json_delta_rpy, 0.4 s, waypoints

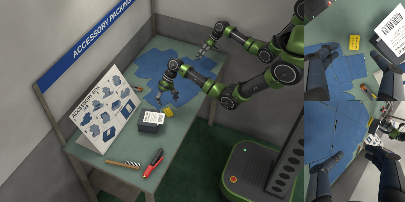R 608 -231 928, 28 83 -47, -26 54 80, 51, tips 0 -35 145, 12 34 147, -12 34 147. L 628 189 924, -13 9 -99, 59 81 0, 77, tips 0 48 146, 12 -46 147, -12 -46 147. Base. Camera 114 1199 2259, 34 -55 -76, -88 -47 -5

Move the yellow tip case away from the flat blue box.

{"right": {"position": {"x": 0.1, "y": -0.1, "z": 0.6}, "rotation": {"roll": 0.2, "pitch": -0.3, "yaw": -0.1}, "thumb": {"thumb_x": 0.0, "thumb_y": -0.9, "thumb_z": 0.3}, "index": {"index_x": 0.0, "index_y": 0.2, "index_z": 0.0}, "middle": {"middle_x": 0.0, "middle_y": 0.2, "middle_z": 0.0}}, "left": {"position": {"x": 0.0, "y": 0.0, "z": -65.0}, "rotation": {"roll": -0.2, "pitch": -0.2, "yaw": -0.1}, "grip": 0.52, "thumb": {"thumb_x": 0.0, "thumb_y": -6.0, "thumb_z": 0.0}, "index": {"index_x": 0.0, "index_y": 7.3, "index_z": 0.0}, "middle": {"middle_x": 0.0, "middle_y": 7.3, "middle_z": 0.0}}, "base": {"forward": -0.2, "left": -0.4, "turn_left": 0.0}}
